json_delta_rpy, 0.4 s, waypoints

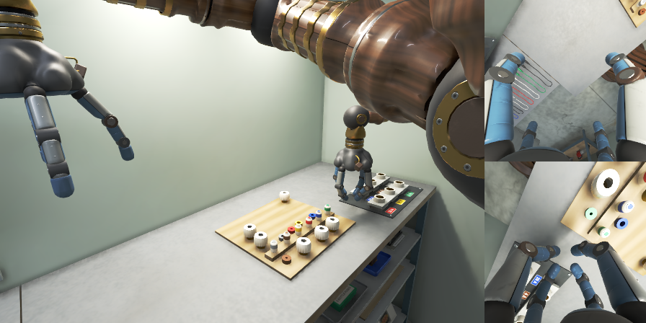R 501 -381 86, 0 -1 -100, 98 -17 0, 36, tips 0 -27 179, 29 0 178, 0 28 179, -29 0 179. L 578 453 391, 0 0 -100, 0 -100 0, 195, tips 0 110 179, 110 0 179, 0 -110 179, -110 0 179. Base. Camera 95 468 501, 74 -61 -30, -65 -76 -5

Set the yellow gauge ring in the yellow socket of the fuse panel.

{"right": {"position": {"x": 42.1, "y": 112.0, "z": -1.1}, "rotation": {"roll": 0.3, "pitch": 0.1, "yaw": 22.7}, "grip": 0.12, "thumb": {"thumb_x": 0.0, "thumb_y": 6.5, "thumb_z": -2.8}, "index": {"index_x": -9.0, "index_y": 0.0, "index_z": -4.1}, "middle": {"middle_x": 0.0, "middle_y": -10.2, "middle_z": -4.3}, "ring": {"ring_x": 9.8, "ring_y": 0.0, "ring_z": -4.3}}, "left": {"position": {"x": -0.2, "y": 0.1, "z": -0.1}, "rotation": {"roll": -0.1, "pitch": -0.1, "yaw": 0.0}}}
